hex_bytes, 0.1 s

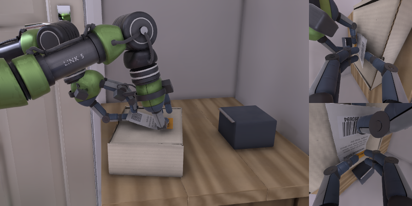R 25 281 720, 28 74 61, -6 -62 78, 12, tips 0 -13 143, 12 17 146, -12 17 147. L -59 270 725, 87 49 -6, -49 87 3, 10, tips 0 16 145, 12 -11 146, -12 -11 146. Base. Camera 377, 0 33 95, 100 0 0

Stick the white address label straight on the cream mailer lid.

800800800800800800C118007EE80E8008008008008008008018027F9800800800EF1800800800800800800800800800800800800
